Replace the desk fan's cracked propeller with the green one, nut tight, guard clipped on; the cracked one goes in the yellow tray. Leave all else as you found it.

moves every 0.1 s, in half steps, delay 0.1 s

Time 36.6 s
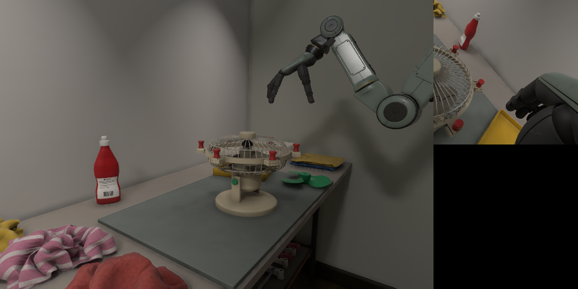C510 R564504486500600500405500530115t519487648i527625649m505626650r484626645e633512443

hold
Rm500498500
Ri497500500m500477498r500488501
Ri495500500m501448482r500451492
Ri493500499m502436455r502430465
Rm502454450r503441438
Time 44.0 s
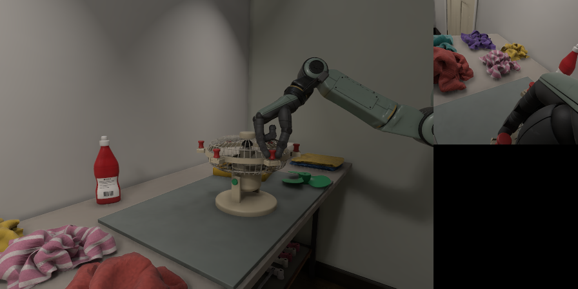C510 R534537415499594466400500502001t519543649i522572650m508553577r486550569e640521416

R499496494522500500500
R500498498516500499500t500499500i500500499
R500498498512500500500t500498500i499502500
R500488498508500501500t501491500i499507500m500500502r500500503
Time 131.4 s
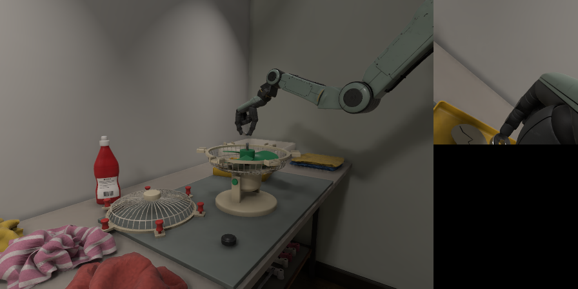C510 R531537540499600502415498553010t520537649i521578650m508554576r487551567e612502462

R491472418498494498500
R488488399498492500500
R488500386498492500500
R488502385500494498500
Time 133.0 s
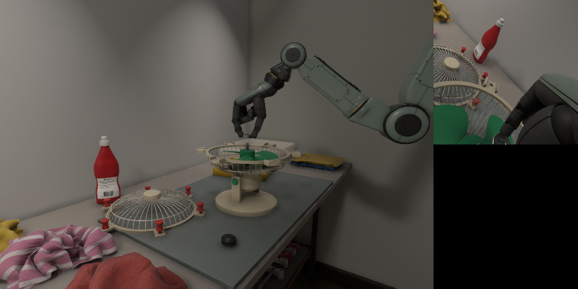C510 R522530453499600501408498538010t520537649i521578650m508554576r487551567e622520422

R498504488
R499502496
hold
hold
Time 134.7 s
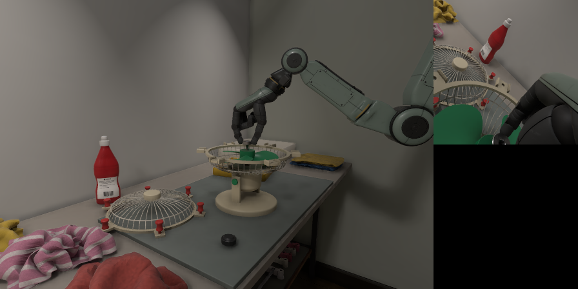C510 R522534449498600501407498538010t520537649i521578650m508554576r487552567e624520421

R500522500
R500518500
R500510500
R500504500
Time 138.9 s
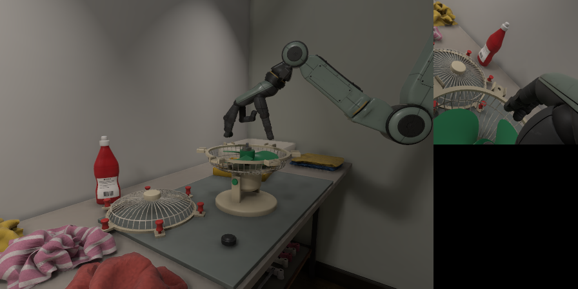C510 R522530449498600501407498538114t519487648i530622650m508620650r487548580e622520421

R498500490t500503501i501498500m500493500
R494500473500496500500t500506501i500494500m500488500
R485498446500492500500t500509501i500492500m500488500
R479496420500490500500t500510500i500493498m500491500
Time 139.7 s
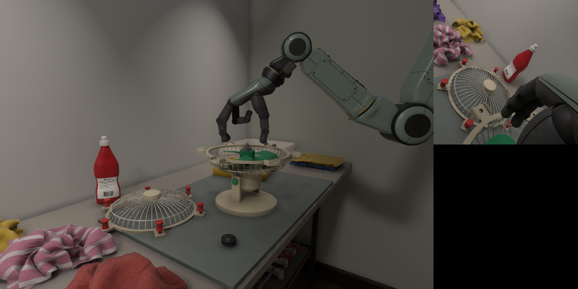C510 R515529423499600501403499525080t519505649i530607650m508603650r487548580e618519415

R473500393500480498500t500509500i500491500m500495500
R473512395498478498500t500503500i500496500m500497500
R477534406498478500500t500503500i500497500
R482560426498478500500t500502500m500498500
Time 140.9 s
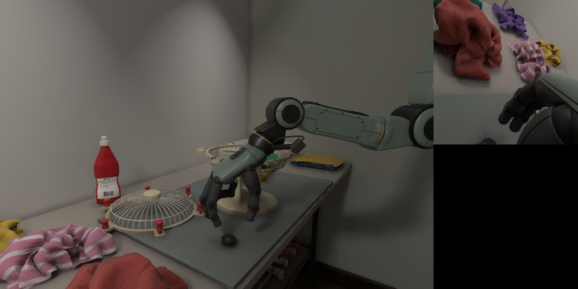C510 R507571389501600501401501485059t519517649i530595650m508596650r487548580e620520408

R501526504
R500510502500500500500
hold
hold
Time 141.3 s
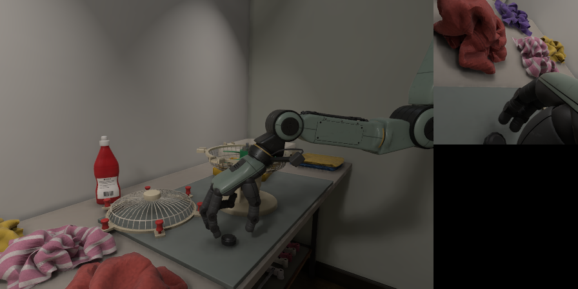C510 R507576389501600501401501485059t519517649i530595650m508596650r487548580e621520408

R494514501t500504500i500496500m500497500
R488528500t500505500i500495500m500495500
R492530499498500500500t500505500i500495500
R498524500t500505500i500495500m500495500
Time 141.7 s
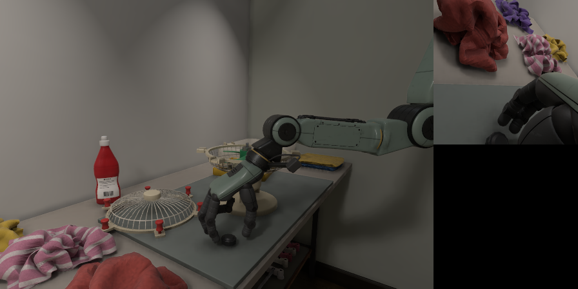C510 R505580389501600500401501485052t519520649i530591650m508592650r487548580e619519408

R500514500t500504500i500495500m500495500
Rt500504500i500495500m500495500
R502500500t500504500i500494500m500495500
Rt500504500i500494500m500496500
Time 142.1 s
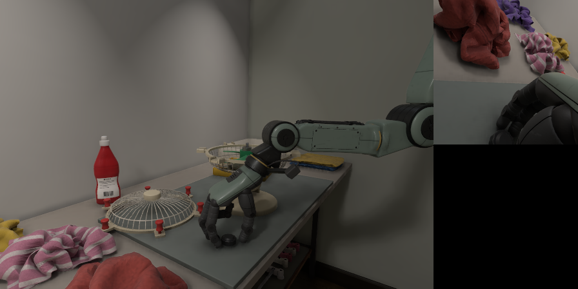C510 R505582389501600500401501485041t520525649i530585650m508586650r487548580e619519408

Rt500505500i500494500m500496500
Rt500505500i500494500m500496500
Rt500505500i500494500m500496500
Rt500502500i500497500m500496501
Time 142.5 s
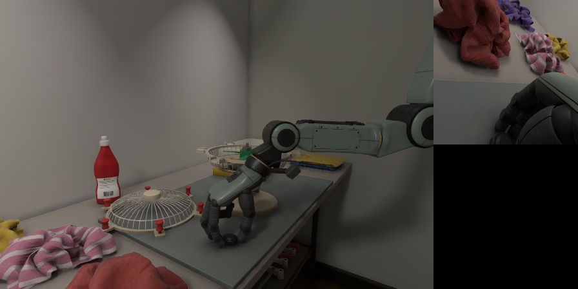C510 R505582389501600500401501485030t520530649i531578650m508581650r487548580e619519408

Rt500500499i500499499m500495500
Rt500503499i500497499m500499500
Rt500510498i500495499m500499499r500500498
Rt501515497i499493498m500497498r500500496
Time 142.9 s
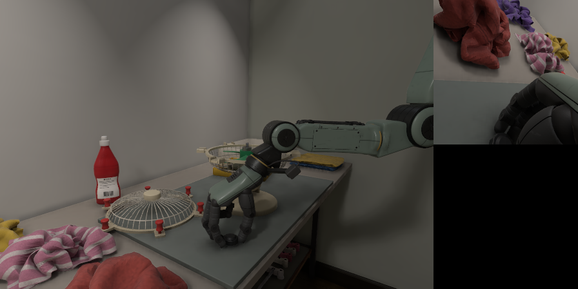C510 R505582389501600500401501485029t520530649i531577650m508578650r487548580e619519408

Rm500496498
Ri499493498m500495498r500500496
R498498500i499492498r500500497
R500484500r500500497
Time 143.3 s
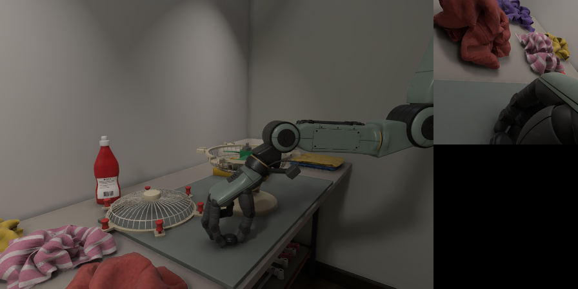C510 R505582389501600500401501485026t519532649i531577650m508579650r487549575e619519408

R500464500m500495498r500500497
R500438500500496500500t502513497m500494498r500501497
R500414500500492500500r500501497
R500396500500486500500t502515497r500501497
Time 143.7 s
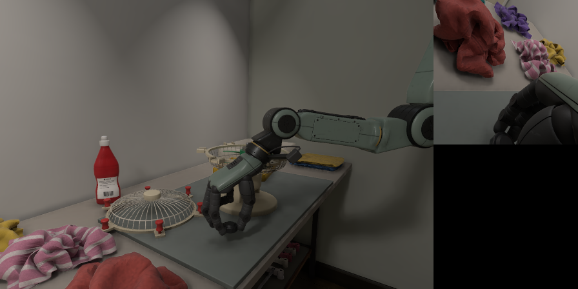C510 R505572389500600500401500483026t519532649i531576650m508578650r487549571e619519408

R500384500500478500500t502516496i498491498m499493498r500501497
R498380500500472498500
R498382502502470498500r500502499
R502392512502470498500
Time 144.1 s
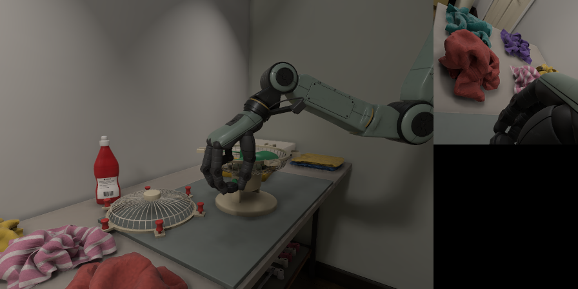C510 R505547389500600500406500466025t520533649i531576650m507578650r487550568e614517409

R506408523500472498500
R512434551500474498500
R520460576500472498500
R526484599500468498500
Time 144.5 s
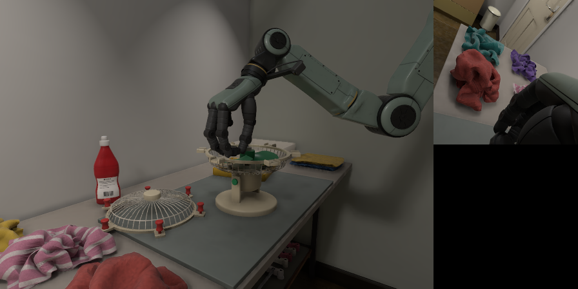C510 R507530397500600501415501448025t520533649i531576650m507578650r487552568e606514412

R528494613500468498500
R531500619500468498500
R533500616500468498500
R533500616500472500500
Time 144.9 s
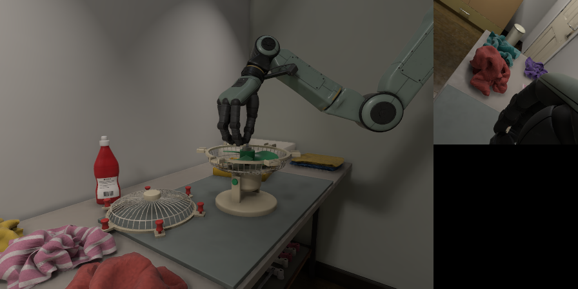C510 R514529421500600501430501428025t520533649i531576650m507578650r487552568e604512424

R530500613500474500500
R526504597500480498500
R521508578502488498500
R514510552502494498500
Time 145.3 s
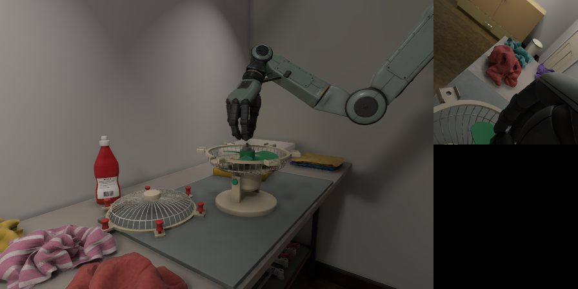C510 R520529443500600500443500418025t520533649i531576650m507578650r487552568e603509436

R509506529
R504504514
hold
hold
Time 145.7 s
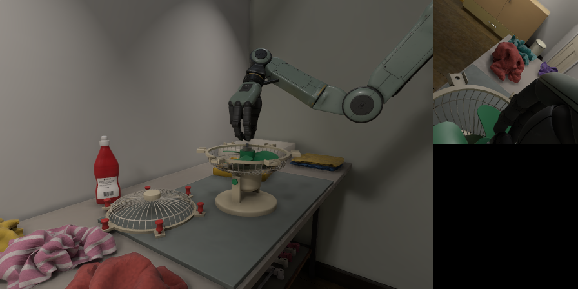C510 R522531449501600500445501417025t520533649i531576650m507578650r487552568e603507440

hold
R500502498
R499506496
R499508496
R500508498
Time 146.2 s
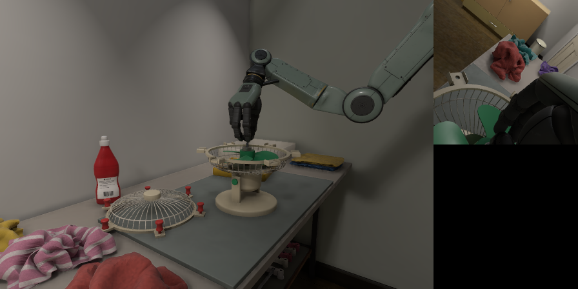C510 R522531449501600501445501417025t520533649i531576650m507578650r487552568e603508439

R500506500
R500506500t500515496m501493497
R500506500
R500506500
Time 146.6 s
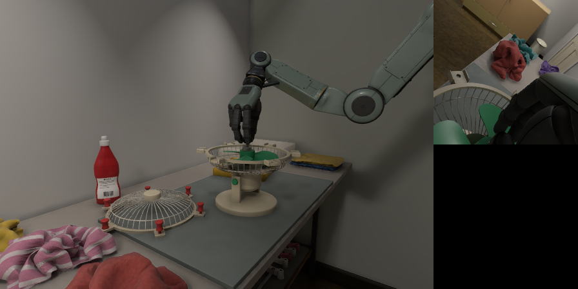C510 R522533449501600501445501417025t519533649i531576650m508578650r487552568e603508439

hold
hold
R500500500
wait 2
R500502500
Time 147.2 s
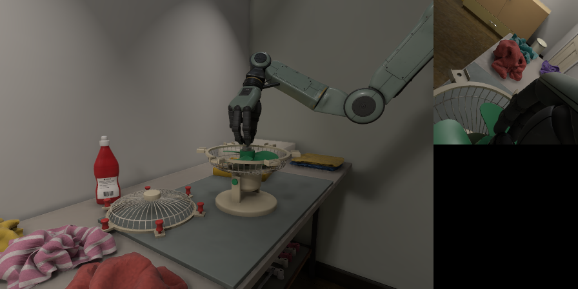C510 R522534449501600501445501417025t519532649i531576650m508578650r487552568e604508439

R500504500500504500500t502515496i498491497
R500504500500524500500
R498502500500544500500
R500500500500554500500
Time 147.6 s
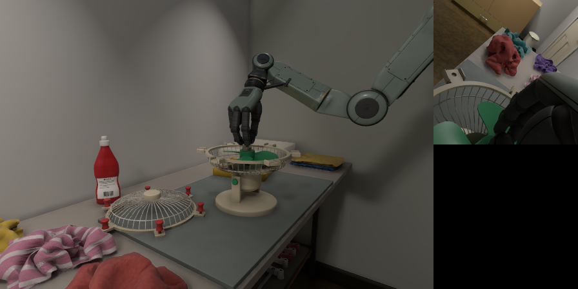C510 R522534449501600500435501424025t520532649i531576650m508578649r487552568e605509438

R500500500500554502500
R500500500500534502500
hold
hold
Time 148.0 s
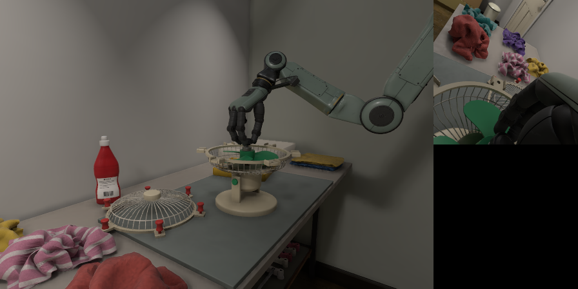C510 R522534449500600500415500448026t519532649i531576650m508578649r487552568e613514433

R500500502t502512497i499494498m500495498
Rt500504499i500498499m500498499
R502502502t500499500i499500500m500501500
Ri499500500
Rt500499500i500501500m500501500
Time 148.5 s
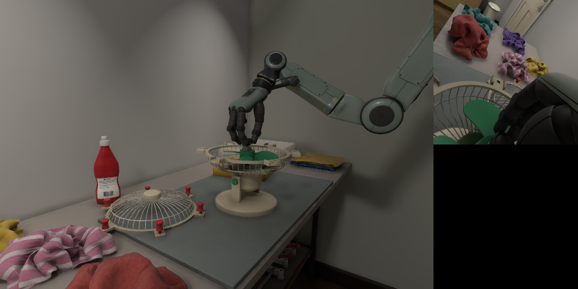C510 R522534449500600500415500447028t520531649i531577650m508579649r487552568e613514433

R498500500t500499500
R491500497t500497500i500502500m500503500
R486500488t500493500i499508500m500507500r500499503
R490498473t500491500i499511500m500508500r500499506
R494500461i500508500r500499506
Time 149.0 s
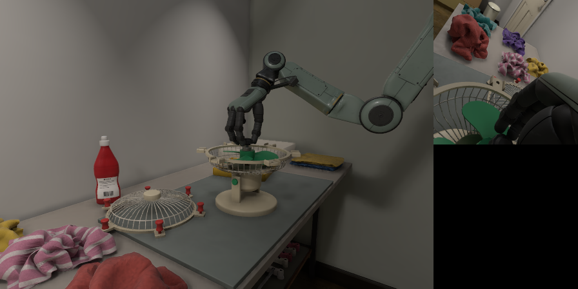C510 R520534448500600500415500447038t519525649i531581650m508583650r487552569e612514433

R487500457r500499506
R474500464r500498505
R458500478t500504500r500498505
R451500498t499505499
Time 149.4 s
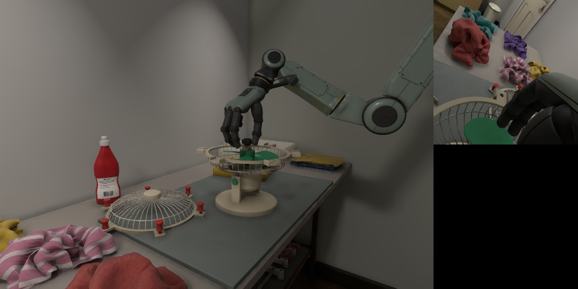C510 R517534440500600500415500447053t521517649i531589650m508588650r487550577e611514430

R457500523t497506499
R472500541500500502500t495503499
R494500552t494500500
R516500550
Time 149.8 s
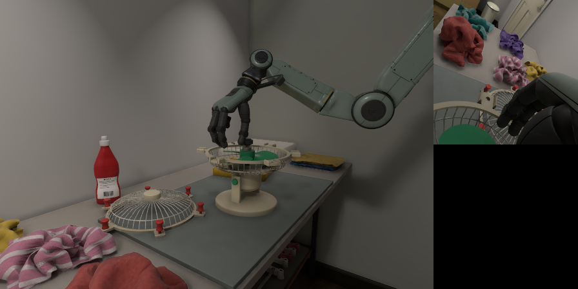C510 R508534442500600500415500448044t522526648i531589650m508588650r487548580e604510432

R534502535t497496501
R543502517t499495501
R544500497t501495501
R539500480t503496501
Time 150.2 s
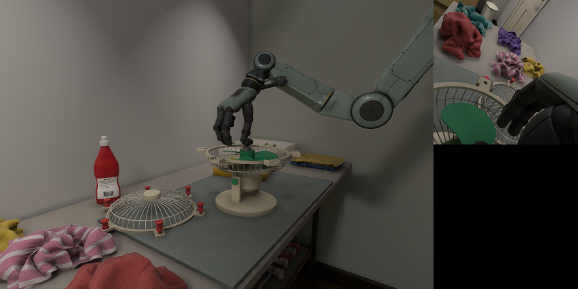C510 R514534450500600500415500448045t515524648i531589650m508588650r487548580e608512435

R525500466t504498501
R508500458t505500500
R489502457t504502500
R472500464t503504500
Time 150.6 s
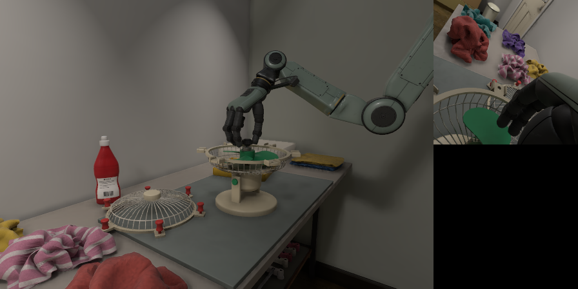C510 R520534444499600500415500448052t518518649i531589650m508588650r487548580e613515431

R458500480t501505500
R451500500t500506499
R459500521t498505499
R472500541t496503499
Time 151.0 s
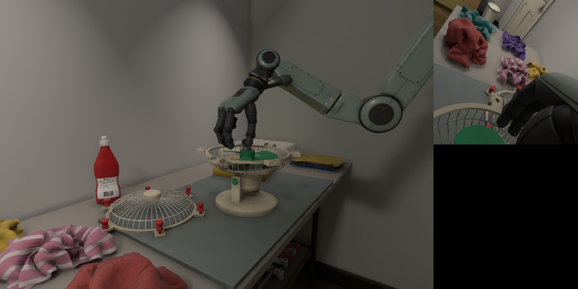C510 R512534439500600500415500448047t524522649i531589650m508588650r487548580e608513430

R492500550t495500500
R514500548t495497500
R534500535
R545502517t499494501
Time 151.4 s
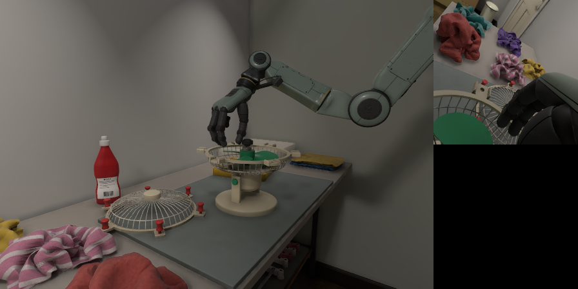C510 R509534448500600500415500448042t519528648i531589650m508588650r487548580e604510434

R546502497t501494501
R539500480
R523500466t504498500
R507500456t504500500
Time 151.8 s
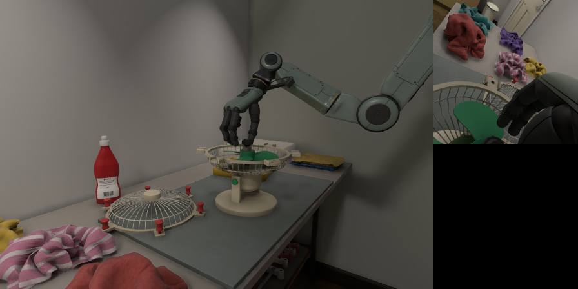C510 R519534448499600500415499448049t516520649i531589650m508588650r487548580e611514433

R489502457t504502500
R472500466t503504500
R458500480t501505500
R451500498t499506500
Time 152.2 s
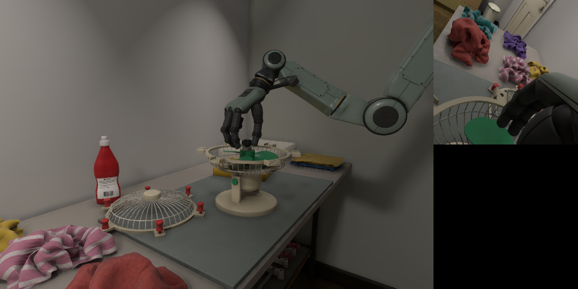C510 R517535440500600500415500448051t522518649i531589650m508588650r487548580e611515430

R459500521
R472500541t496503500
R492500550t495500500
R514500550
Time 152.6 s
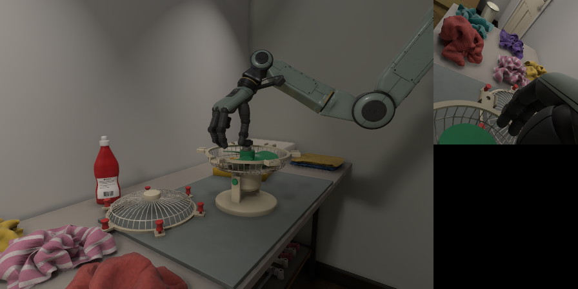C510 R508535442500600500415500448043t522526649i531589650m508588650r487548580e604510432

R534500535t497496500
R545502515t499495500
R546502495t501494500
R539500480
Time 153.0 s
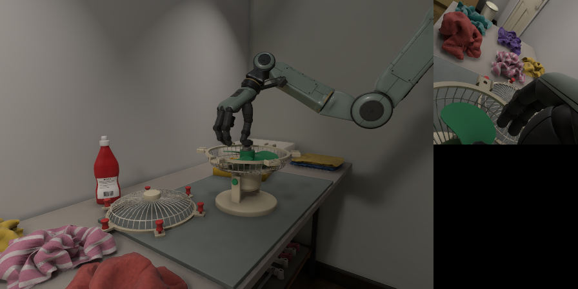C510 R514535450499600500415500448044t516525648i531589650m508588650r487548580e608512435

R525500466t504498500
R508500458t504500500
R487500457t504502500
R472500464t503504500
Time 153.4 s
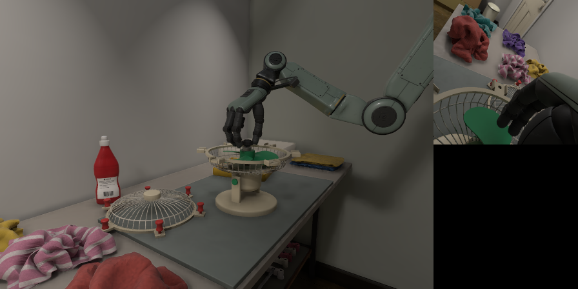C510 R520535444499600500415500448051t518518649i531589650m508588650r487548580e613515431

R458500480t501505500
R451500500t499506500
R459500521
R472500539t495503500
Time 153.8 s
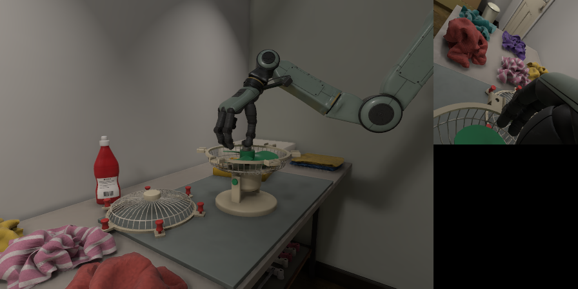C510 R512535439500600500415500448047t524522649i531589650m508588650r487548580e608513430

R494500550t495500500
R514502550
R532502535t497496500
R545500515t499495500
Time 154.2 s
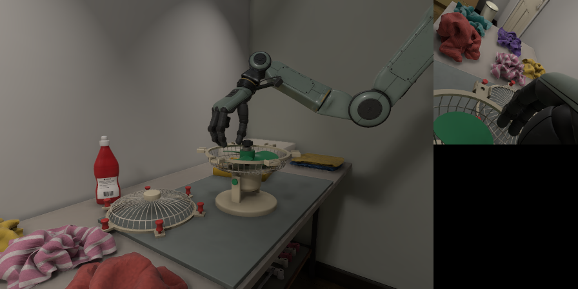C510 R509535448500600500415500448042t518527648i531589650m508588650r487548580e605510435

R546500495t501495500
R540500484t502496500
R531500491t504498500
R523500502t504500500
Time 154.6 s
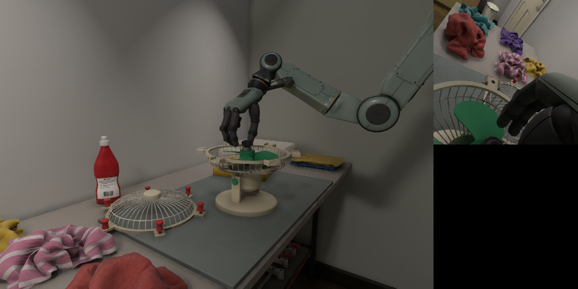C510 R519535449499600500415499448049t516521648i531589650m508588650r487548580e611514433

R513500506t502502500
Rt500503500
hold
hold
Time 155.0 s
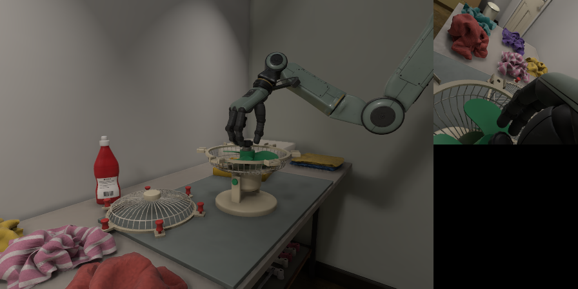C510 R522535449499600500415500448047t520522648i531589650m508588650r487548580e613515433

R494504462
R483506432500500498500
R456504438
R435502464
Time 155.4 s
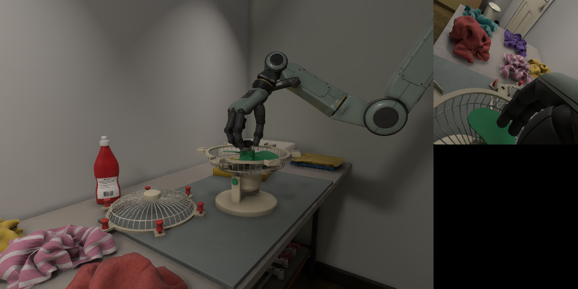C510 R520536442500600500415500448047t519522648i531589650m508588649r487548580e613515430

R454500491
R485500510
R490498528
R482498539
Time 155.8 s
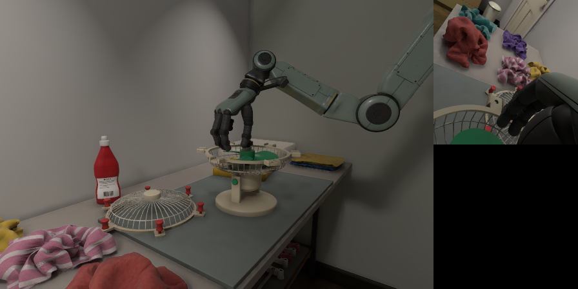C510 R511536438501600500415501448046t519523648i531589650m508589649r487548580e607512430

R490500550
R508504553t497495501
R531504540
R546502521t500493501
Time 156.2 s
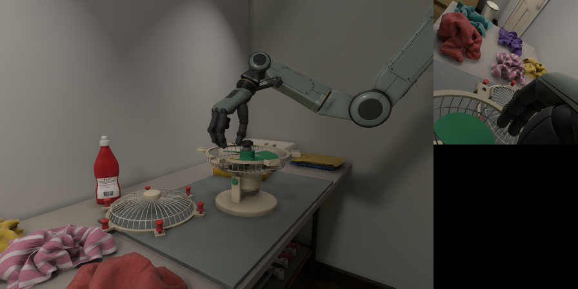C510 R509536447501600500415501448041t519528648i531589650m508589649r487548580e604510434

R548500496t501494501
R542500481t503496501
R531500489
R523500504t503501500
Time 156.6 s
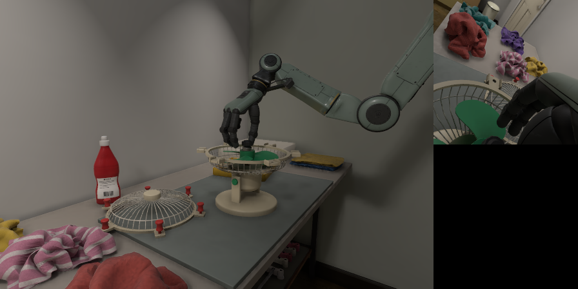C510 R519536448500600500415500448050t517519649i531589650m508589649r487548580e611514433

R514500510t501503499
R505500505t500504499
hold
hold
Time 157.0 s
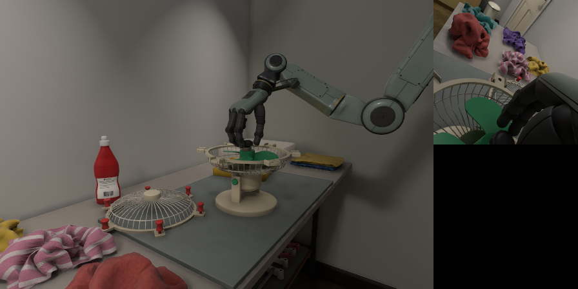C510 R522536449500600500415500448047t520522649i531589650m508589649r487548580e614515433

hold
hold
R500498502t500503500i500495500m500497500
Rt500505500i500494500m500496500
